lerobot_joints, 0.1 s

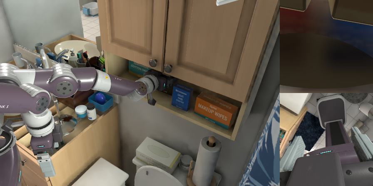R joints -49 12 -9 123 -1 54 49, 284 37 94, 0 0 -100, 0 -100 0, 94. L joints 10 38 49 33 -121 37 132, 739 420 100, 73 67 -13, 67 -74 1, 83. Torso joints 872. Camera 458 -473 703, 14 78 -61, 99 -17 1
{"right_j1.pos": -48.7, "right_j2.pos": 11.8, "right_j3.pos": -8.5, "right_j4.pos": 123.0, "right_j5.pos": -0.7, "right_j6.pos": 53.5, "right_j7.pos": 49.1, "right_grip.pos": 100, "left_j1.pos": 10.4, "left_j2.pos": 37.8, "left_j3.pos": 49.5, "left_j4.pos": 32.7, "left_j5.pos": -120.6, "left_j6.pos": 37.2, "left_j7.pos": 132.4, "left_grip.pos": 88, "t1.pos": 872.3}

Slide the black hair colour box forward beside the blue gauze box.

{"right_j1.pos": -48.7, "right_j2.pos": 12.0, "right_j3.pos": -8.5, "right_j4.pos": 122.9, "right_j5.pos": -0.7, "right_j6.pos": 53.5, "right_j7.pos": 49.1, "right_grip.pos": 100, "left_j1.pos": 8.4, "left_j2.pos": 27.9, "left_j3.pos": 58.6, "left_j4.pos": 37.5, "left_j5.pos": -123.6, "left_j6.pos": 40.1, "left_j7.pos": 136.8, "left_grip.pos": 78, "t1.pos": 872.3}
